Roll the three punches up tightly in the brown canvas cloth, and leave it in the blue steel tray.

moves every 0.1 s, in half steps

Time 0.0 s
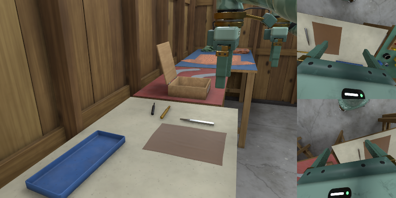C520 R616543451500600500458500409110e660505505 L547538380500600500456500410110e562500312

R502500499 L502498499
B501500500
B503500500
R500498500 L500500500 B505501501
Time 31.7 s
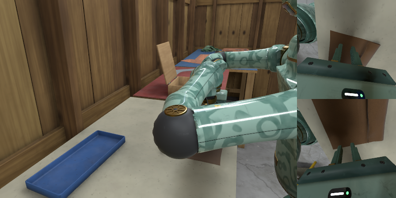C520 R559596438499600500407499538026e584548505 L543595398499600501407499538026e512547333

R578502469 L580500468e497490516
R544500481 L548498480
R516500492
hold
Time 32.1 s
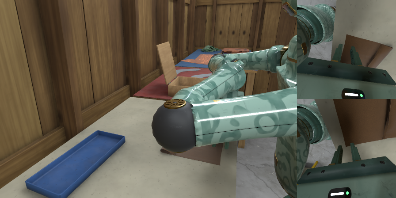C520 R570596434499600500407499538026e583550504 L553595394499600501407499538026e511546335

R502500499
hold
hold
R496528500 L497528499
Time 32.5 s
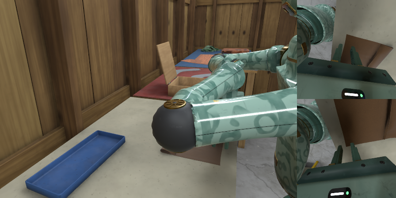C520 R570597433500600500407500538026e583550504 L553595394500600500407500538026e511546335

R493554498 L493552498
R496554500 L493552498
R497536499 L498536501
R500518500 L502518499
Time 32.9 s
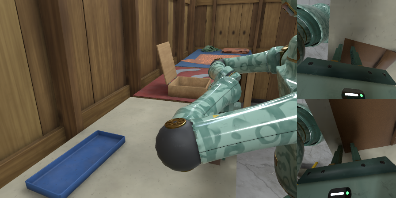C520 R569607433500600500407500538026e584555504 L552605394500600500408500538026e513554333

L502506499
R502500499
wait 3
R500502500 L500502500
R500506500 L502508499
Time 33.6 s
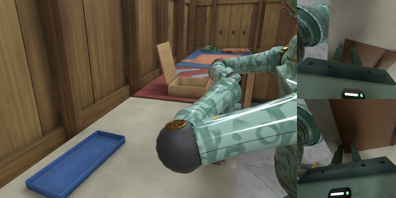C520 R569607433500600500407500538026e585556504 L552605394500600500408500538026e513555333

R500510500 L502510499
R500508500 L502508499
R498506501501500497494 L498506501500500500493
R496504501 L496506501
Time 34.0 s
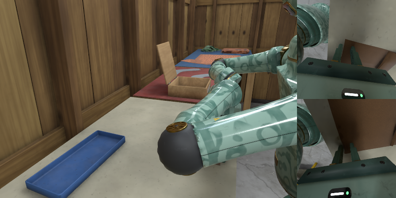C520 R568607433499600500407499538020e584556504 L552607394499600500408499538019e513556333

R496504501499500498492 L496506501499500498493
R494504502 L494504502
R495504504500502500496 L496504501500500500496
R493504505 L494504502
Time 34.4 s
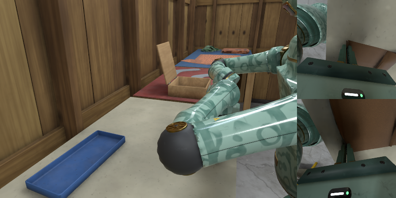C520 R567607434500600500408500538005e584555504 L551607394500600500407500538006e513556333

R494504502500500500495 L494504502500500500495
R492502503 L492504503
hold
R496504501 L496506500
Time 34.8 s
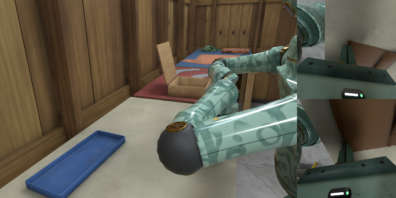C520 R566607434500600500408500538002e585555504 L550607395500600500407500538002e513556333

hold
hold
R491480503 L492482503
R482454509 L481456507
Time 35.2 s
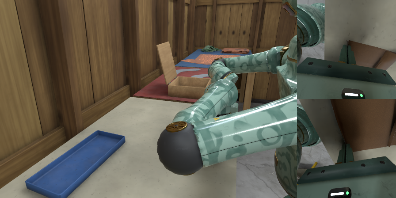C520 R566606434500600500408500538002e584554504 L549605395500600500407500538002e513555333

R463438516 L463438516
R444434523 L444434523
R428442529 L428442529
R418454532 L418454532e498478507
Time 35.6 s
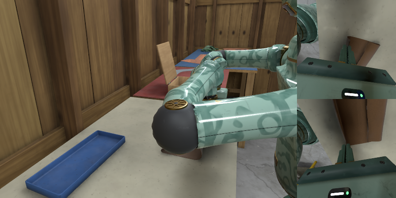C520 R554593439500600500408500538002e583544505 L538592399500600500407500538002e511544333

R414468534 L413472536
R411484535 L411488537
R409502538 L409504536
R409514538 L409516536
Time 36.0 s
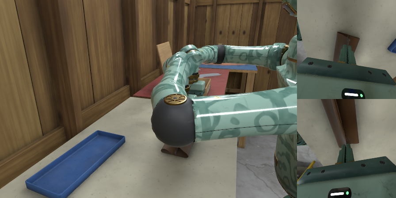C520 R535590447501600500408501538002e580539503 L519589407501600500408501538002e511544336

R411524535499500503500e478512476 L411528535501500502500
R413532535 L414536534
R421546534 L422546531499500503500e512544543
R430552530 L431554528
